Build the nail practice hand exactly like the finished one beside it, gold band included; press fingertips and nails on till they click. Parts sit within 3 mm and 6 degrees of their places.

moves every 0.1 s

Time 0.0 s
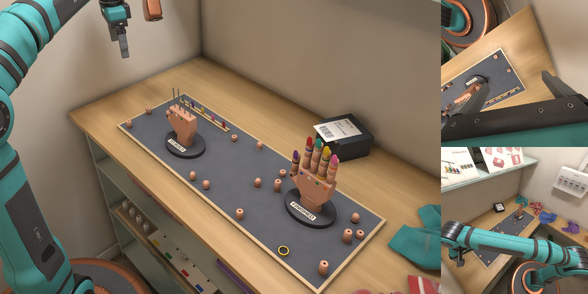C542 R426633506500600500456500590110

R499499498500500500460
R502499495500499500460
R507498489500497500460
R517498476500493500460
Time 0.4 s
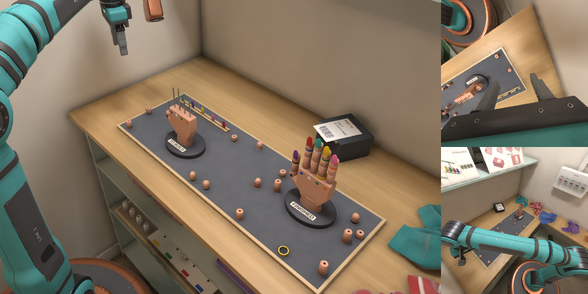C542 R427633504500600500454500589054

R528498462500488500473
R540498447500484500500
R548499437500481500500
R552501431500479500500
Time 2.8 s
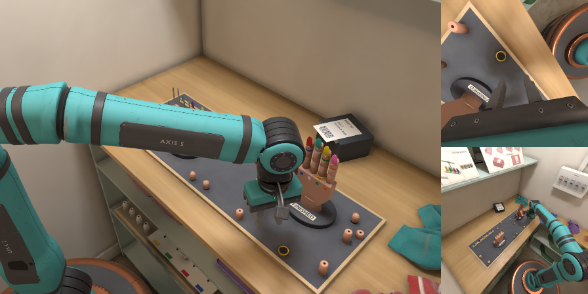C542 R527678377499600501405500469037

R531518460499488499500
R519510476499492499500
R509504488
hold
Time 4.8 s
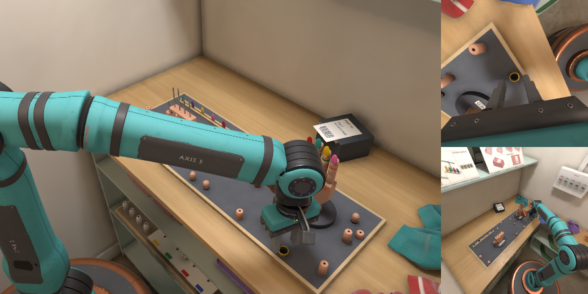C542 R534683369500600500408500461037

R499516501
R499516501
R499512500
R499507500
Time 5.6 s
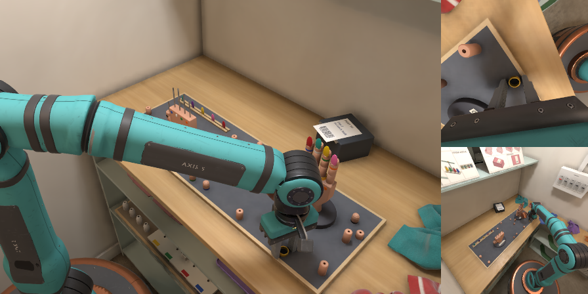C542 R534689369500600500408500461024

hold
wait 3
R498494503
R495488506
R489477516500498500500
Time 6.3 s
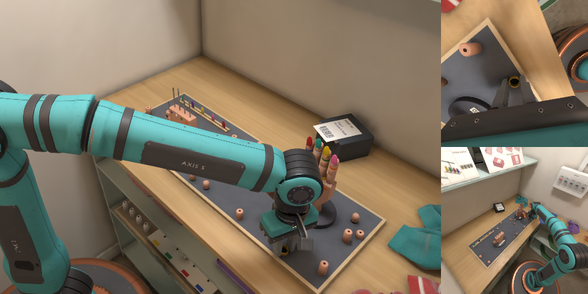C542 R534687370500600500408500461023

R481467528500497500500
R472460542500495500500
R464458554500494500500
R460457561500493500500
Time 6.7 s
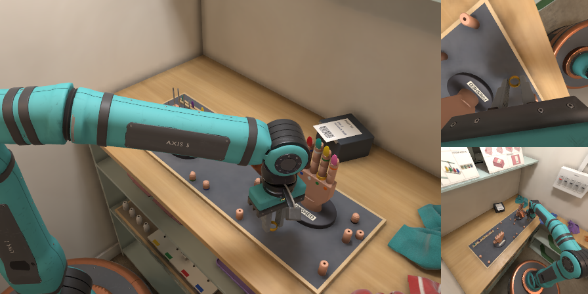C542 R526676381500600500410500457023

R458458564500493500500
R457458565501493500500
R456458565501493500500
R456458565501492500500
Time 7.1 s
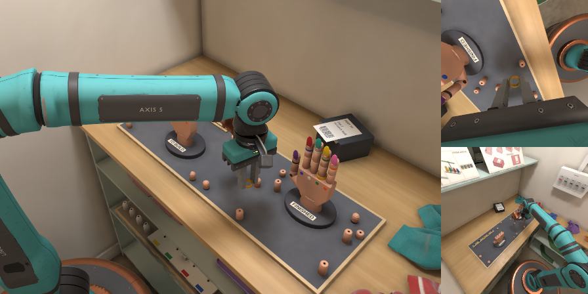C542 R513663402500600499414500450023

R457458565501492501500
R457458565501492501500
R457459566501493501500
R456460567501493500500
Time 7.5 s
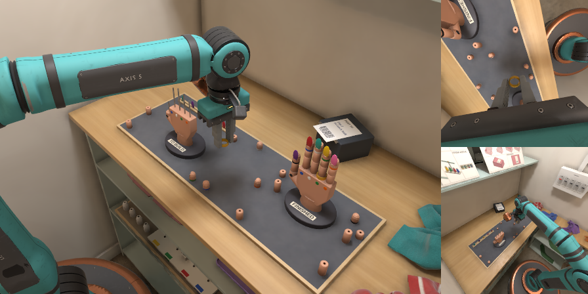C542 R499650423500600499418500442023

R455464567501492500500
R454473568501492501500
R455482568501492501500
R459491563500493501500
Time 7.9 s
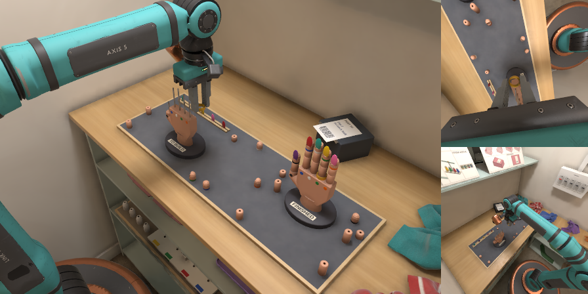C542 R485640444500600500423500436023

R465495554500494501500
R474499539501496501500
R483501525501497500500
R491501513
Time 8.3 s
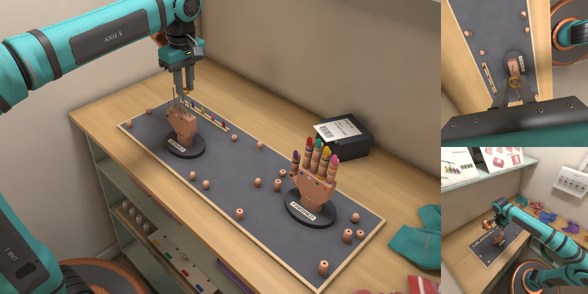C542 R476640459500600499427500432023

hold
hold
hold
R499499499
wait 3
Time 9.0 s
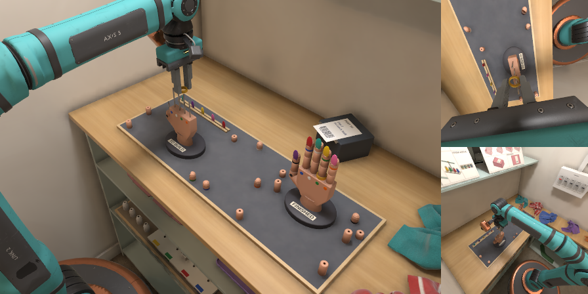C542 R475640460500600500428500431023

hold
R500499498
hold
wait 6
R499502499
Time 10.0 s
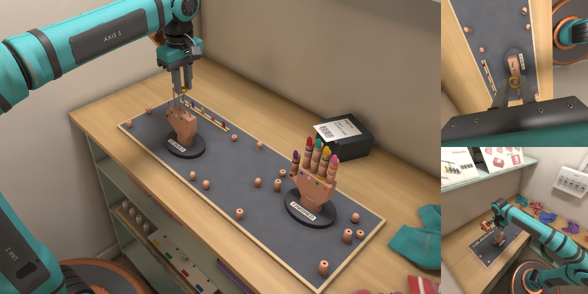C542 R475640460500600500428500431023

R499506499
R499513499
R499520499
R499527499
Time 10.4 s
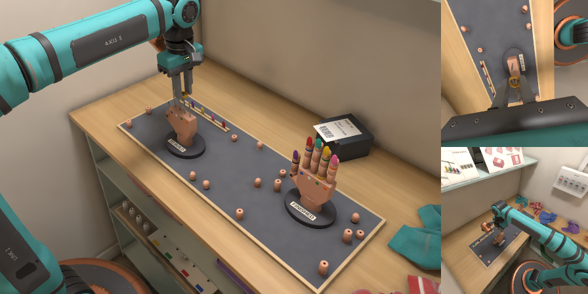C542 R475645460500600500428500431023

R499530499
R499530499
R499528499
R499522499
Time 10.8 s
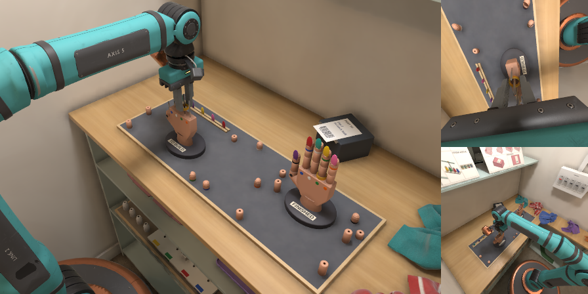C542 R475655460500600500428500431023

R499516499
hold
hold
hold
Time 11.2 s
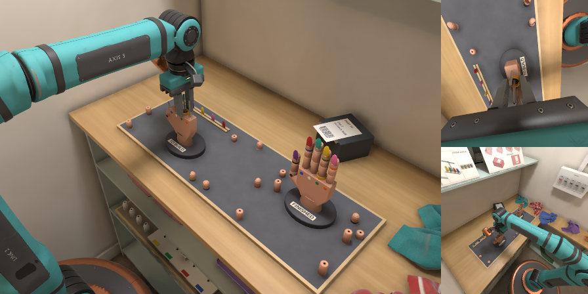C542 R475658460500600500428500431023

hold
R499499499500500500510
R499499499500500500509
hold
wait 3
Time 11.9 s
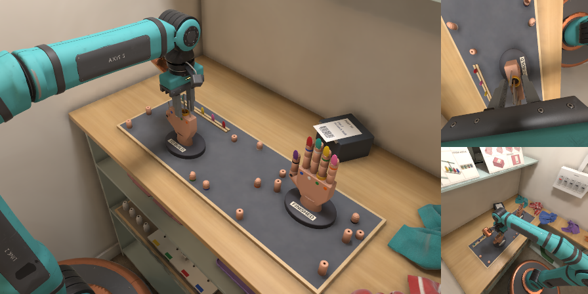C542 R475658460500600500428500431032

R499491500
R499480500
R500462500
R499448500
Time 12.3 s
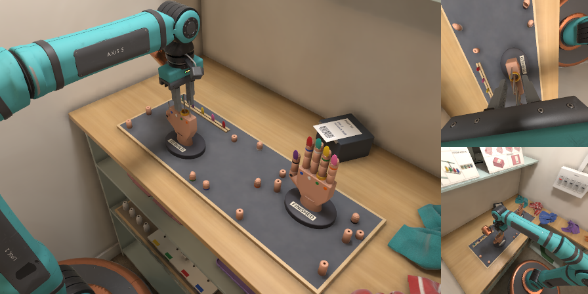C542 R475651460500600500428500431032

R496445504
R490454510
R479474521
R467496531
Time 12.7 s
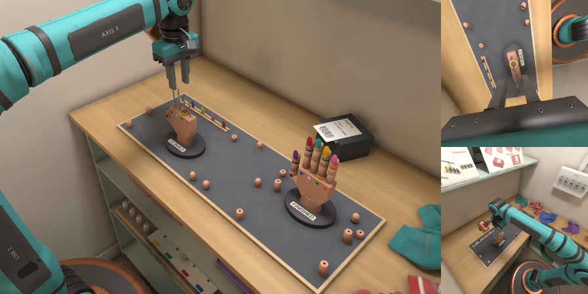C542 R471638464500600500428500431032

R455518539
R447534541
R442547537
R440554531
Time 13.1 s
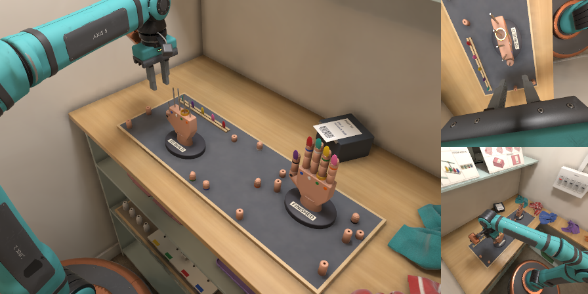C542 R455649477501600499428500431032

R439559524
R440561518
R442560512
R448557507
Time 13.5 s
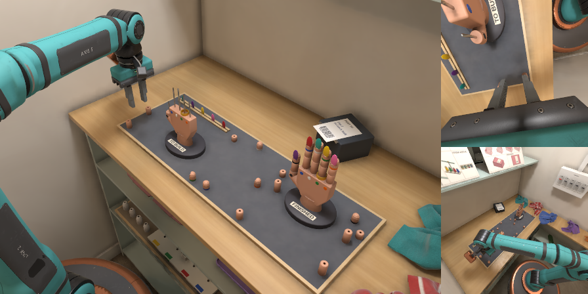C542 R436668483501600499428500431032

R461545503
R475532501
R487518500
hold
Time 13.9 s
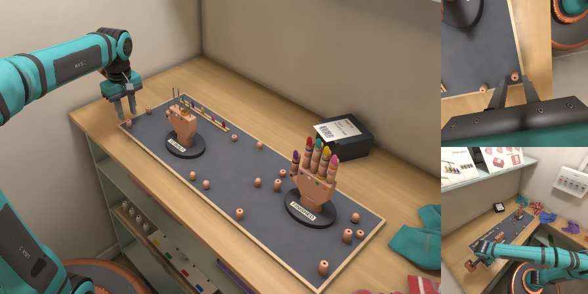C542 R428678484500600500428500431032

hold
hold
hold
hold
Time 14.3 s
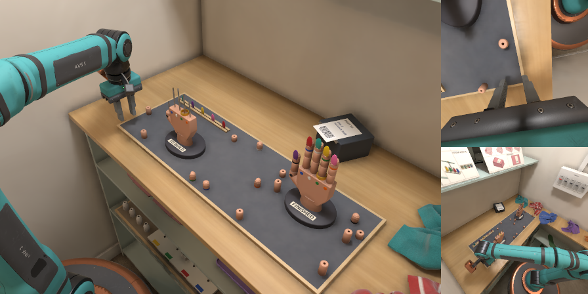C542 R427679484500600500428500431032

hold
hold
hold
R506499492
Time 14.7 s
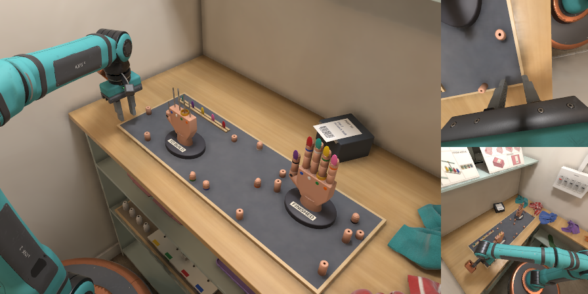C542 R427679484500600500428500431032

R514499485
R527499473
R535498466
R534498467
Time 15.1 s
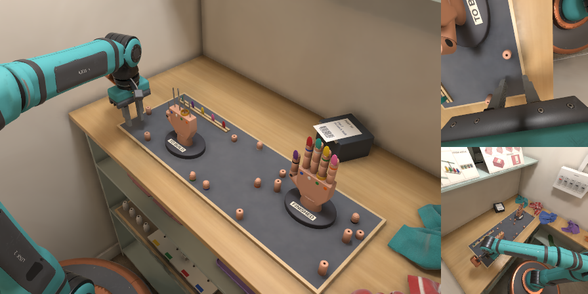C542 R436679476500600500428500431032

R525498475
R514499485
hold
hold
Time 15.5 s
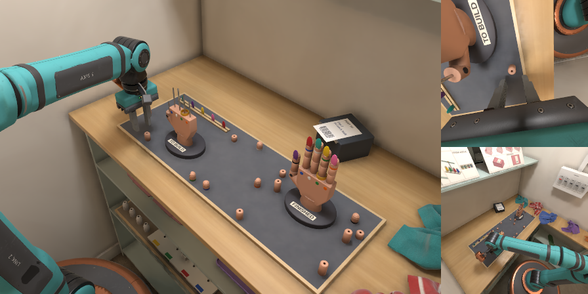C542 R441679471500600500428500431032

hold
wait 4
R501499498500496500500
R503499496500491500500
R506499494500482500500
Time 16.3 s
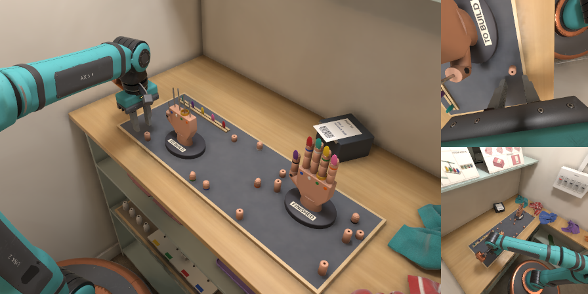C542 R442679471500600500430500428032

R507499492500476500500
R507499492500477500500
R505499493500482500500
hold
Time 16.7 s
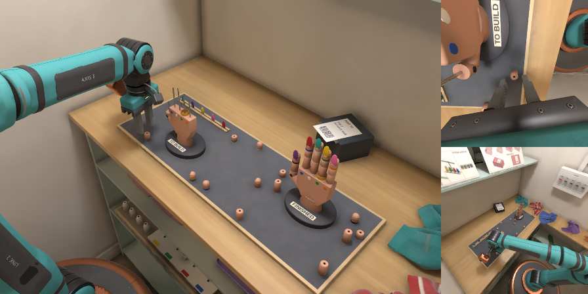C542 R444679469500600500449500414032

R501499498500495500500
hold
hold
hold
R499502499
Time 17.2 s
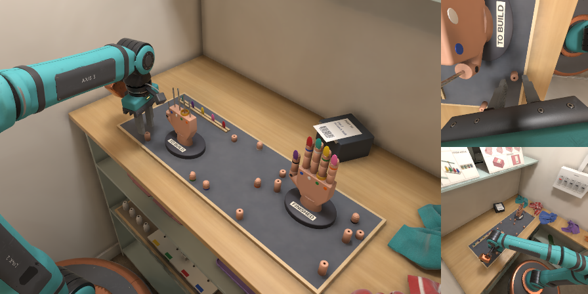C542 R444679468500600500453500412032

R499506499
R500512500
R500516500
R500516499
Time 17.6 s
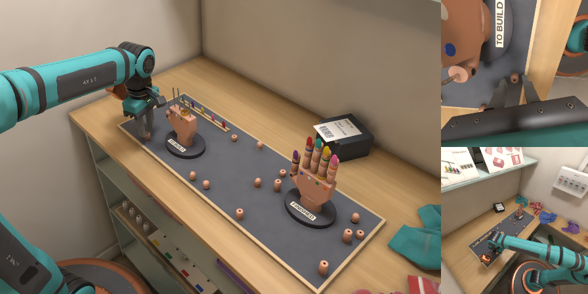C542 R444682469500600500453500412032

R499513499
hold
hold
hold
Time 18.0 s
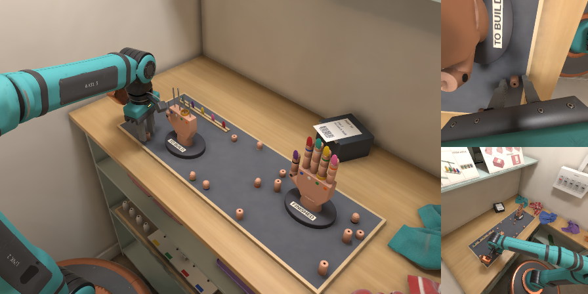C542 R444686469500600500453500412032

R500500499500500500468
hold
hold
R499499499
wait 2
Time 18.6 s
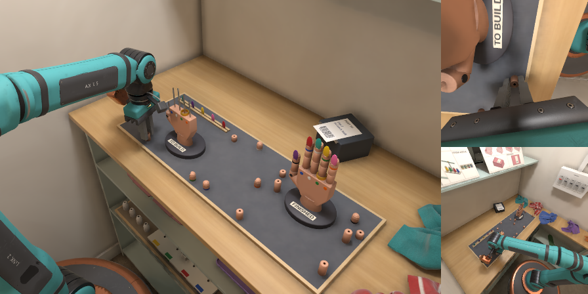C542 R444686468500600500453500412017

R499492499
R500483499
R500467500
R500452500
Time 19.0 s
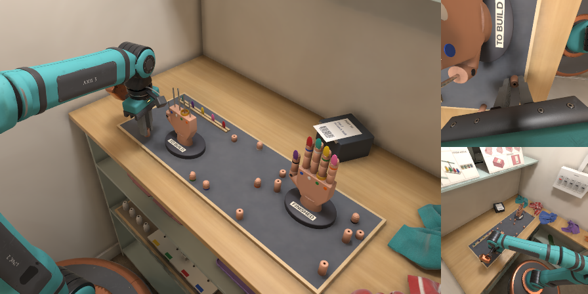C542 R444680469500600500453500412017

R502440500500501500500
R507434501500504500500
R519433504500510500500
R530437507500516500500
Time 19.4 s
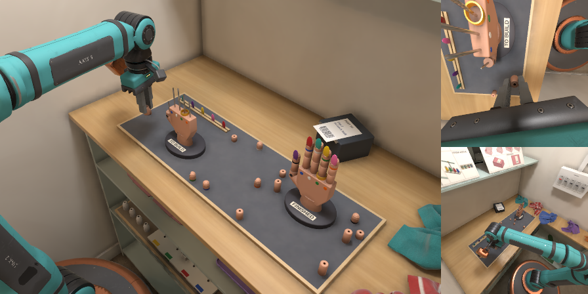C542 R448659469500600500448500415017

R539449509500521500500
R542463510500522500500
R535478508500518499500
R524489505500512499500
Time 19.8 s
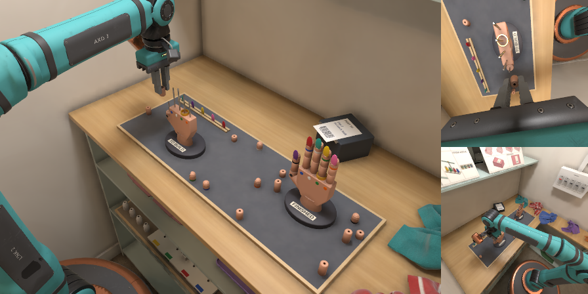C542 R460648473499600500431500428017

R513496502500507499500
R505498500
hold
hold
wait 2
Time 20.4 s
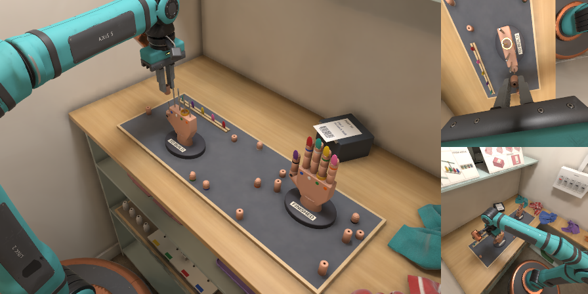C542 R462647473500600500427500431017

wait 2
R500501499
R500504499
R500508499
R499512499
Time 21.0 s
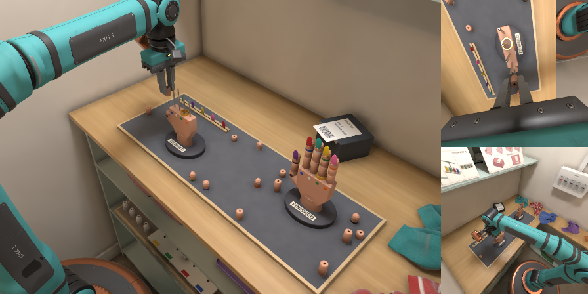C542 R462649473500600500427500431017

R499515499
R499516499
R500514499
R500510499
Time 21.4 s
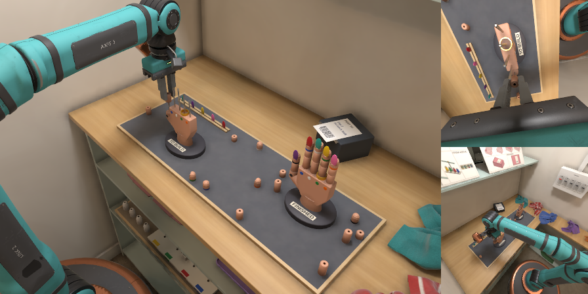C542 R462654473500600500427500431017

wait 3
R499499499
hold
hold
R499502499
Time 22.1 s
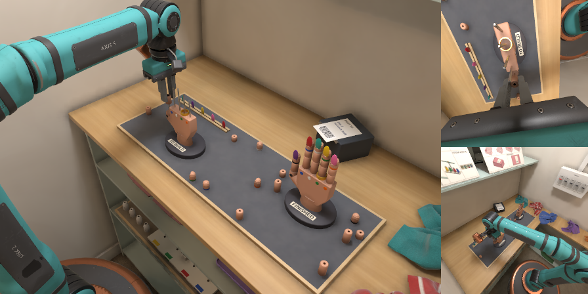C542 R462655473500600500427500431017

R499506499
R499513499
R499518499
R500518499
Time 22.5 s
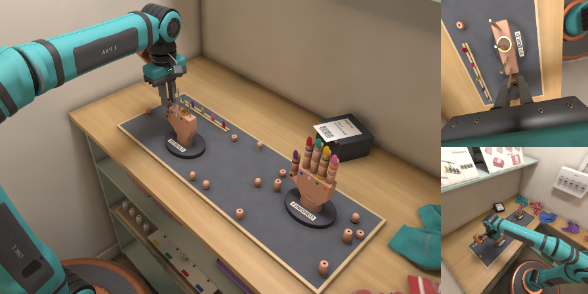C542 R462660473500600500427500431017

R500514499
R500508499
R499503499
hold
R499500499
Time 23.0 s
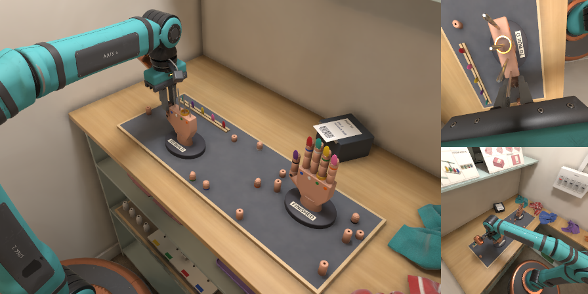C542 R462663473500600500427500431017

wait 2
R499499499
R499499499500500500510
R499498499500500500509
hold
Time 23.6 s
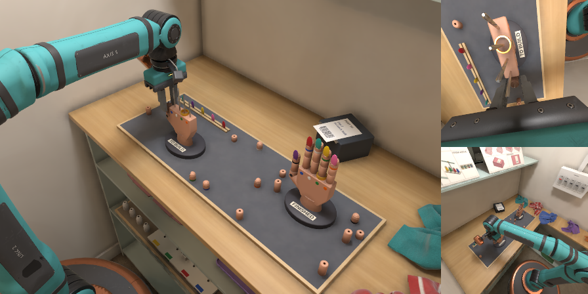C542 R462663473500600500427500431026

R500498499
hold
hold
R499490499
R500478499
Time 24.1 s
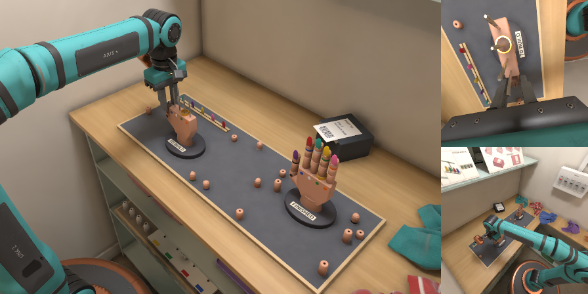C542 R462661473500600500427500431026

R502458496
R507442490500500500505
R515432478
R525431465500501500500
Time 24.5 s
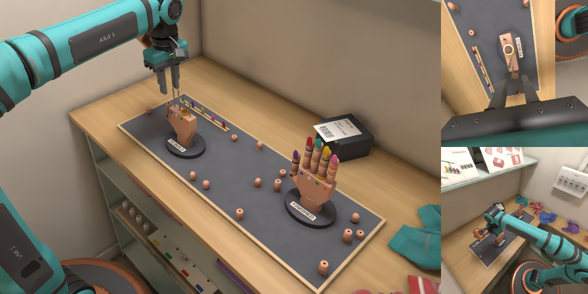C542 R465644469500600500428500431031

R536444451
R545462440500502500500
R550485432
R552504429499502500500
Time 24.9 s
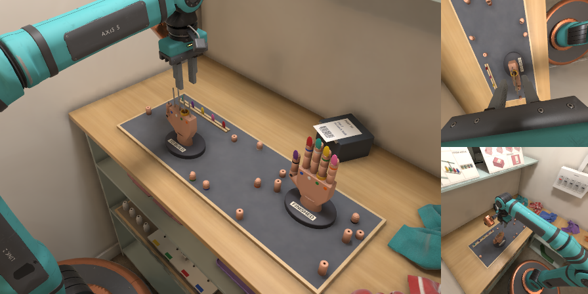C542 R480632451499600501426500432031

R553519428499502500500
R553527428499503499500
R553530428
R552532428499502499500
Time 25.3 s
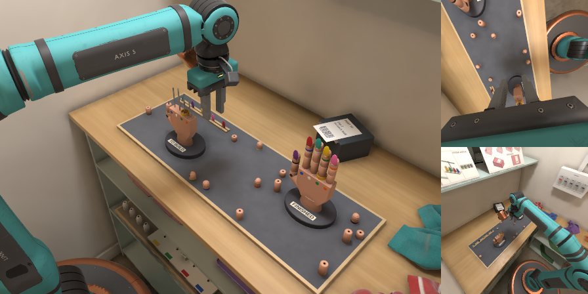C542 R497640429499600501425500434031

R552532429499502499500
R552533429
R552533429499502499500
R552533429499502499500
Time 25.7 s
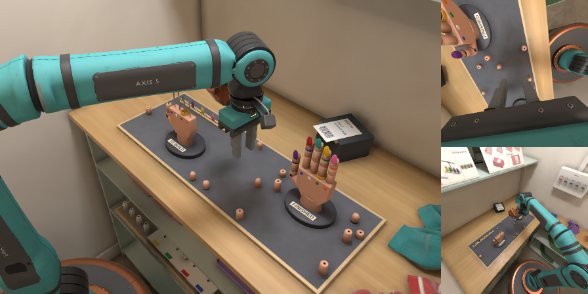C542 R514651407499600501423500436031

R553533429499503500500
R553533429
R553533429499502499500
R552533429499502499500
